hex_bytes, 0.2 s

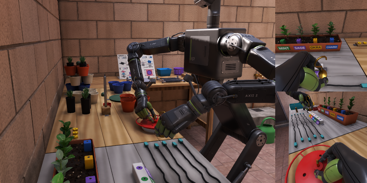R 79 419 1138, 56 77 -30, -47 -1 -88, 11, tips 15 27 124, 15 62 125, 7 45 63, -10 43 56, -22 42 51. L 85 327 758, -29 83 48, 86 0 51, 10, tips 16 -29 124, 15 -63 125, 7 -45 63, -10 -43 56, -22 -42 51. Base. Camera 469, 0 23 97, 100 0 0

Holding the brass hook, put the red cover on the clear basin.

7DC800828800800800FFF800800800800800800800800800800800800800800800800800800800800800FFF800800800800800800800800800800800800800800800800800800
